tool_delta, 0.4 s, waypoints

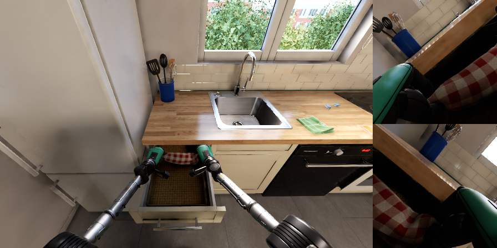R 68 652 524, -14 83 54, -20 -56 81, 0, tips 16 34 125, 22 50 126, 4 49 126, -12 47 121, -27 56 108. L -134 662 516, 12 84 53, -20 54 -82, 1, tips 15 -35 125, 19 -52 126, 5 -51 127, -13 -47 121, -27 -49 109. Base. Head 0 39. Camera 733, 0 63 77, 100 0 0

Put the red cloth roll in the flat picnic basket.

R501492502501499501499t502525490i497486493m500491495l500499500 L503510506499499498499t503474489i501517494m500510495r500500500 B500500500 E501500
